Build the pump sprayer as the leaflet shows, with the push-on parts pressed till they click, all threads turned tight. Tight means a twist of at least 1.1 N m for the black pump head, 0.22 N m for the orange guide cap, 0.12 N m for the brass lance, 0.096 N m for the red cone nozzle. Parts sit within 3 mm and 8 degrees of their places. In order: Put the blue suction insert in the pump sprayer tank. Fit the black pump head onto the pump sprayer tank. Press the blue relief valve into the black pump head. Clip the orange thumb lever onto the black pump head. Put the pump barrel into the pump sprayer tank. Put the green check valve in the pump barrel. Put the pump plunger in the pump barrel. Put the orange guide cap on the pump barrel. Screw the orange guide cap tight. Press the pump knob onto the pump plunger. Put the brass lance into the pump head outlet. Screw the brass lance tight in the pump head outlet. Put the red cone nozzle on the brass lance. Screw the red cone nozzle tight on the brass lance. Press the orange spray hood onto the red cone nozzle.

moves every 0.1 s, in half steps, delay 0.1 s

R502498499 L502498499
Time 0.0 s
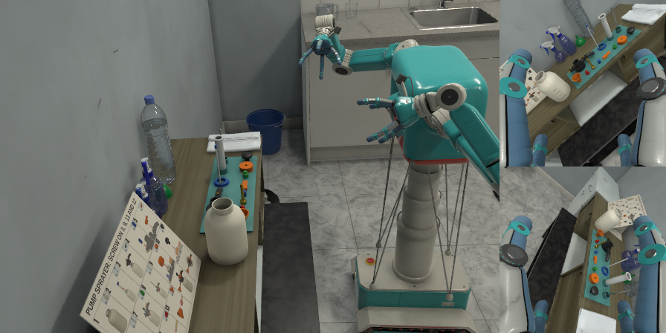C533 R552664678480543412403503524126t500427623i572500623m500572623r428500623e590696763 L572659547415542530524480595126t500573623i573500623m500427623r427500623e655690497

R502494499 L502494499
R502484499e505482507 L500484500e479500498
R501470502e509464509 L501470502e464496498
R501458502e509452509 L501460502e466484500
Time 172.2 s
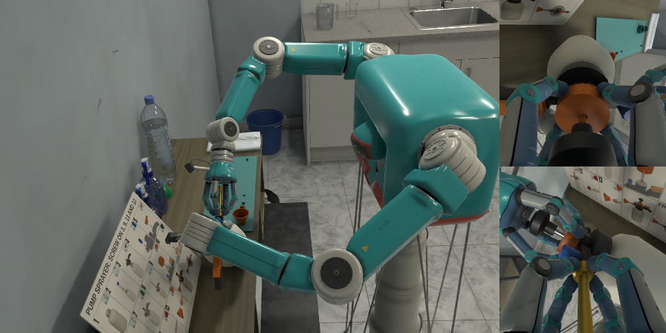C533 R467690494494572430525569568015t500486623i515500623m500514623r486500622e504623589 L463700474503571571431450552044t500528622i529500622m500471622r471500622e529670411

R503496500503468532500t500498500i502500500m500502500r498500500e498506501 Li459499473m502541473r541499472
R503496500506442557500t500497500i504500500m500503500r497500500 Li459499473m502541473r541499472
R503496500508430570500t500496500i504500500m500504500r496500500 Li459499473m502541473r541499472
R503498500509426572500 Li459499473m502542473r541499472
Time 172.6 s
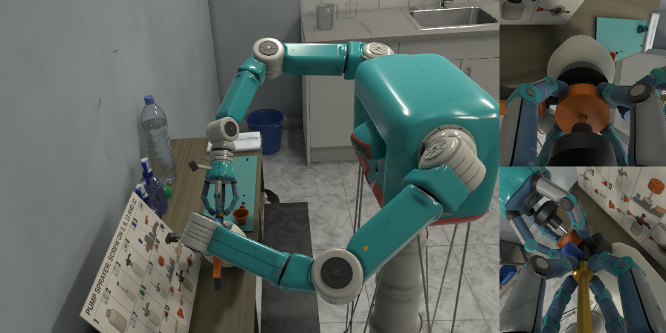C533 R467690494494571430493569572020t500483623i517500623m500517623r483500623e504625590 L463700474503571571431450552044t500528622i529500622m500471622r471500622e529670411

R504498499509426572500i502500500 Li459499473m502542473r541499472
R504498499507428573500t500499500 Li459499473m502542473r541499472
R504496499507428573500t500499500i501500500m500501500r499500500e500520507 Li459499473m502542473r541499472
R504496499509426572500m500501500r499500500 Li459499473m502542473r541499472
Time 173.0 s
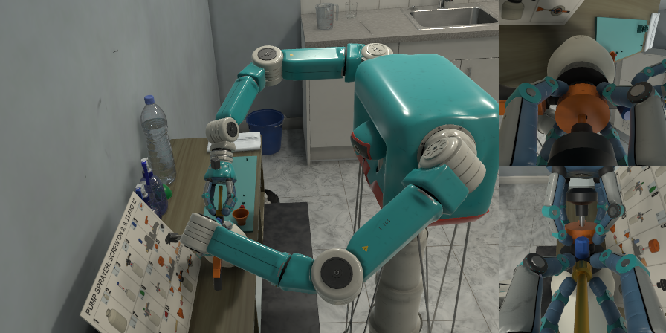C533 R466690494493571430425543551027t500480623i520500623m500520623r480500623e504631593 L463700474503571571431450553044t500528622i529500622m500471622r471500622e529670411

R504496499509426572500r499500500 Li459499473m502542473r541499472
R503498500507426573500 Li459499473m502542473r541499472
R503498500507426573500e502522506 Li459499473m502542473r541499472
R504496499507426573500 Li459499473m502542473r541499472
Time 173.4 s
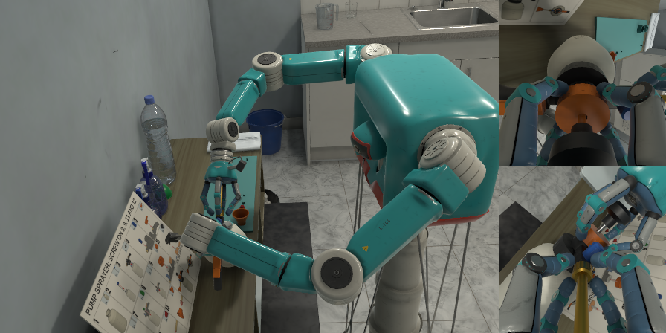C533 R467690494494571430400492501028t500479623i521500623m500521623r479500623e504636594 L463700474503571571431450553044t500528622i529500622m500471622r471500622e529670411

R503496498507428573500 Li459499473m502542473r541499472
R502496499509428572500e502514499 Li459499473m502542473r541499472
R503498500509426572500 Li459499473m502542473r541499472
R503496500507426573500 Li459499473m502542473r541499472
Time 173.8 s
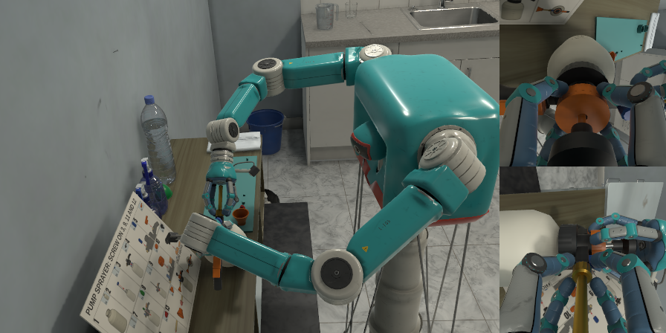C533 R467690494494571430425450456028t500479623i521500623m500521623r479500623e504640594 L463700474503571571431450553044t500528622i529500622m500471622r471500622e529669411

R504498499507426573500e501514502 Li459499473m502542473r541499472
R504496499507428573500 Li459499473m502542473r541499472
R503498500508426575500 Li459499473m502542473r541499472
R503496500507428573500 Li459499473m502542473r541499472
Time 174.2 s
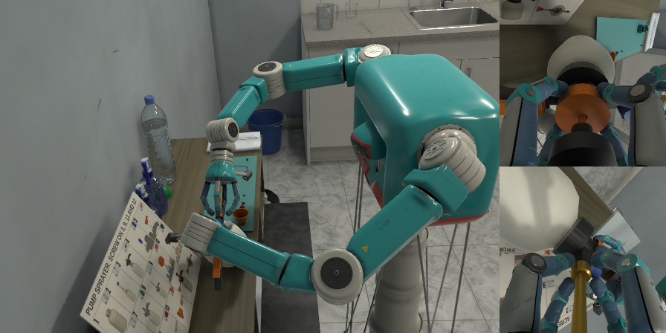C533 R467690494494571430502430428028t500479623i521500623m500521623r479500623e505643595 L463700474503571571431450553044t500528622i529500622m500471622r471500622e529670411

R503496500507428573500e501508502 Li459499473m502542473r541499472
R502496499507432569500t500504500i496500500m500496500r504500500 Li459499473m503542473r541499472
R502496499507456544500t500509500i492500500m500492500r508500500 Li459499473m503542473r541499472
R503498500503482518500t500505498i491500497m500491497r508500497 Li459499473m503542473r541499472
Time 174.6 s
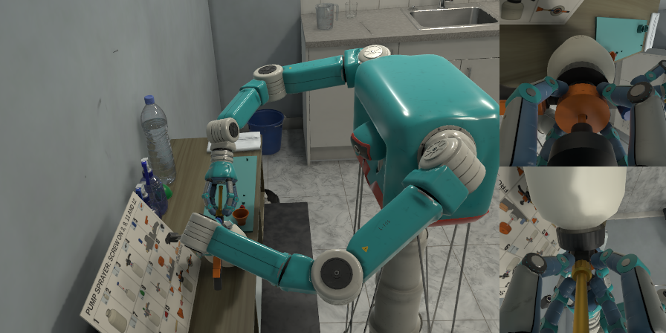C533 R467690494494571430569453446027t500480623i520500623m500520623r480500623e505646595 L463700474503571571431450553044t500528622i529500622m500471622r471500622e529670411

Rt500499500i497500500m500497500r502500500 Li459499473m503542473r541499472
R503496500499506496500t500502499i498500499m500498499r502500499 Li459499473m503542473r541499472
R503496500497532471500t500511496i487500494m500487494r513500494 Li459499473m503542473r541499472
R503496500493558441500t500519490i476500485m500476485r524500485 Li459499473m503542473r541499472
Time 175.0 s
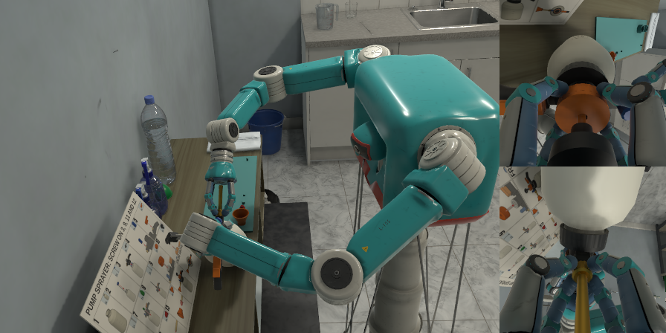C533 R466690494493572430576458450019t500483623i516500623m500515623r484500623e505646595 L463700474503571571431450553044t500528622i529500622m500471622r471500622e529670411

R503496500491570428500t500521488i471500480m500471480r528500481e498488497 Li459499473m503542473r541499472
R503496500493574427500 Li459499473m503542473r541499472
R503496500493574427500t500520488i473500481m500473481 Li459499473m503542473r541499472
R503498500492574425500 Li459499473m503542473r541499472
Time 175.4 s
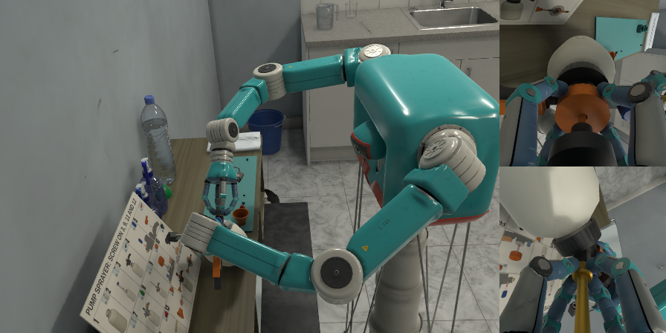C533 R466690494494571430528434430014t500486622i514500622m500513622r486500622e505644595 L463700474503571571431450553044t500528622i529500622m500471622r471500622e529669411

R503496500491574428500e498484501 Li459499473m503542473r541499472
R503496500493574427500 Li459499473m503542473r541499472
R503494500493574427500 Li459499473m503542473r541499472
R503496500491574428500 Li459499473m503542473r541499472
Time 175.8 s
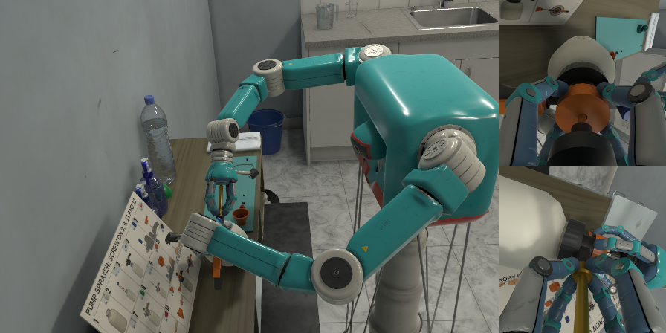C533 R467690494493571430452436439014t500486622i514500622m500513622r486500622e504641594 L463700474503571571431450553044t500528622i529500622m500471622r471500622e529670411

R504496502490574426500e498480501 Li459499473m503542473r541499472
R502496503492574425500 Li459499473m503542473r541499472
R501496502493574427500 Li459499473m503542473r541499472
R503494500493574427500 Li459499473m503542473r541499472
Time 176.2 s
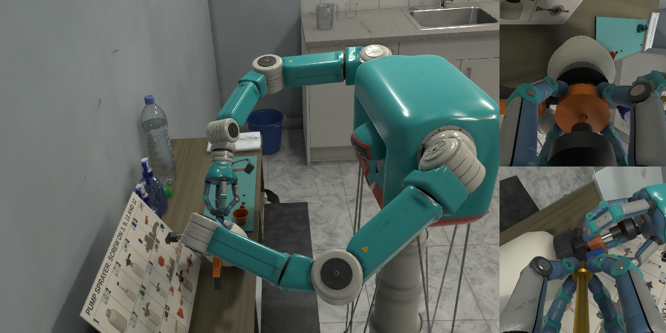C533 R467691494494571430404475484014t500486622i514500622m500514622r486500622e504637594 L463700474503571571431450553044t500528622i529500622m500471622r471500622e529670411

R504496502493574427500 Li459499473m503542473r541499472
R501496502493574427500e499474496 Li459499473m503542473r541499472
R501496502491574428500 Li459499473m503541473r541499473
R501496502490576426500 Li459499473m503541473r541499473
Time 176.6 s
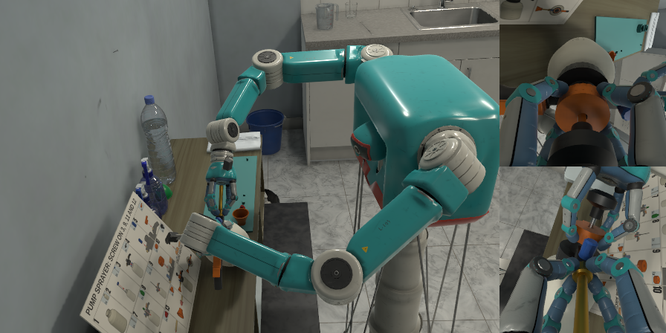C533 R467690494494572431416534543014t500486622i514500622m500514622r486500622e504633592 L463700474503571571431450553044t500528622i529500622m500471622r471500622e528670411

R502498503492576425500e500472490 Li458499472m503541473r541499472
R501496502492574425500t500521486i476501484m500474482r529501481 Li459499473m503541474r540499473
R501494502493574427500 Lt500470483i459499473m503541474r540499473
R503496500493570431500i477501485m500475483 Li458499472m503541474r540499473
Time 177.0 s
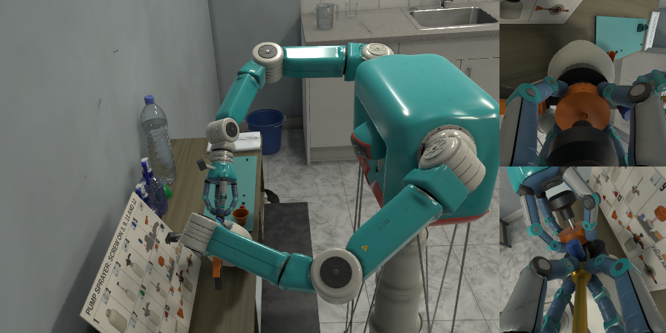C533 R466691494494571430479567571014t500485623i512500621m500512622r484500623e504627591 L463700474504571571431450553044t500528622i529500622m500471622r471500622e528670411

R503494500496546456500t500523486i479501486m499478485r530501480 Li458499472m503541474r540499473
R503494500499518484500t500525485i480500487m499482487 Li458499472m503541474r540499474
Ri481500488m499484489 Li458499472m503541474r540499474
Rt500527484m499485489 Li458499472m503541474r540499474
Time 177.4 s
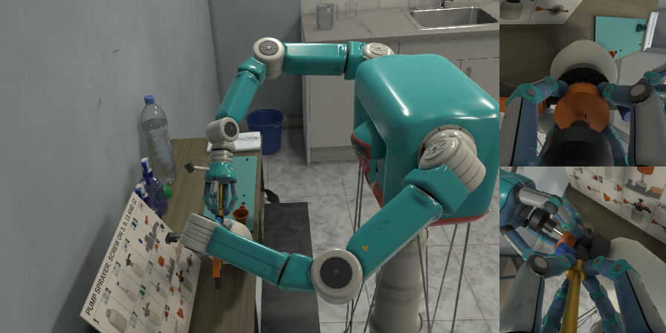C533 R467690494494572431524569569013t500481624i510500621m500507620r485500623e504624589 L463699474503570571431450553044t500528622i529500623m500471622r472500621e528670411

Ri482499488m498485490r529499480 Li458499471m503541474r540499474
Ri482499488m498485490r529499480 Li458499471m503541474r540499474
R502494499i482498488m498485490r529498480 Li458499471m503541474r540499474
R502492499i482498488m498485490r529498480 Li458499471m503541474r540499474
Ri482497489m497485490r529497480 Li458499471m503541474r540499474
